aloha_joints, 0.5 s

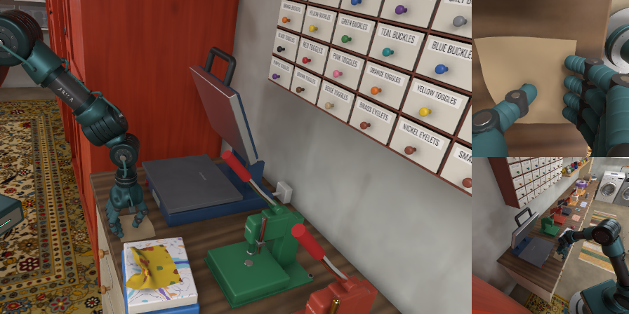R joints -25 35 109 0 35 163, 507 231 19, 0 0 -100, -73 -68 -1, 29, tips 0 -25 144, 35 23 146, 12 23 146, -12 23 146, -35 22 146. Camera 1000 -530 734, -22 86 -46, 94 30 12
[-0.442, 0.618, 1.900, -0.003, 0.619, 2.839, 0.23, 0.000, -0.025, 0.144, 0.035, 0.023, 0.146, 0.012, 0.023, 0.146, -0.012, 0.023, 0.146, -0.035, 0.022, 0.146]

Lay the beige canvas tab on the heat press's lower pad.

[-0.441, 0.622, 1.906, -0.006, 0.603, 2.840, 0.14, 0.000, -0.018, 0.144, 0.035, 0.018, 0.146, 0.012, 0.017, 0.146, -0.012, 0.017, 0.146, -0.035, 0.016, 0.146]
